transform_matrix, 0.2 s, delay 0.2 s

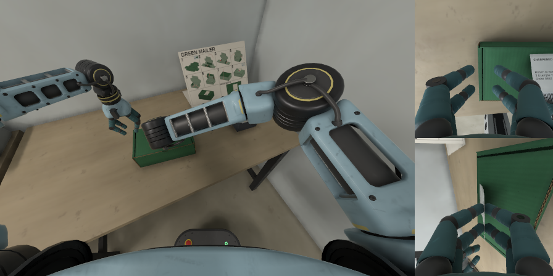R 498 172 151, 68 24 -69, -65 -24 -72, 0, tips 19 -6 130, 19 7 130, -19 7 130, -19 -6 130. L 508 316 145, -2 -1 -100, 29 -96 0, 29, tips 19 23 131, 19 -22 131, -19 -23 131, -19 22 131. Base. Head 0 52. Camera 129 2 565, 61 0 -79, 0 -100 0
right matrix: 0.339 -0.653 0.678 0.498 -0.941 -0.237 0.242 0.172 0.003 -0.720 -0.694 0.151; gripper: 0.000; thumb: 0.019 -0.006 0.130; index: 0.019 0.007 0.130; middle: -0.019 0.007 0.130; ring: -0.019 -0.006 0.130
left matrix: 0.958 0.285 -0.020 0.508 0.285 -0.958 -0.011 0.316 -0.022 0.004 -1.000 0.145; gripper: 0.029; thumb: 0.019 0.023 0.131; index: 0.019 -0.022 0.131; middle: -0.019 -0.023 0.131; ring: -0.019 0.022 0.131
base: 0.000 0.000 0.000
head: -0.002 0.907

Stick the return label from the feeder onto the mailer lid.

right matrix: 0.342 -0.653 0.675 0.478 -0.940 -0.240 0.244 0.166 0.003 -0.718 -0.696 0.114; thumb: 0.019 -0.001 0.128; index: 0.019 0.001 0.127; middle: -0.019 0.002 0.127; ring: -0.019 0.001 0.127
left matrix: 0.957 0.286 -0.039 0.530 0.286 -0.958 -0.012 0.251 -0.040 0.000 -0.999 0.134; index: 0.019 -0.023 0.130
